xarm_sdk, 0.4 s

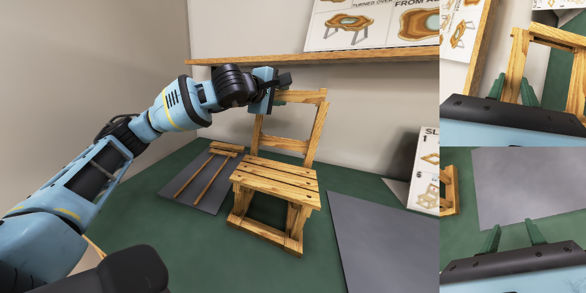R 456 -214 150, 55 16 -82, 27 -96 -1, 52. L 673 242 378, 97 -20 -15, -17 -5 -98, 33. Base. Head 43 26. Camera 203 63 434, 66 61 -44, 68 -73 0
right.set_servo_cartesian([455.7, -214.1, 149.9, -179.5, -34.7, 15.7])
right.set_gripper_position(400)
left.set_servo_cartesian([672.9, 242.1, 378.0, -98.8, -4.8, -101.1])
left.set_gripper_position(254)
base.move(0.0, 0.0, 0.0)
head.move(43.1, 26.1)

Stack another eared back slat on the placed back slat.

right.set_servo_cartesian([455.6, -214.1, 149.9, -179.5, -34.7, 15.7])
left.set_servo_cartesian([668.2, 241.2, 352.3, -98.8, -4.9, -101.1])
left.set_gripper_position(178)
base.move(0.0, 0.1, 0.0)
head.move(42.9, 26.1)
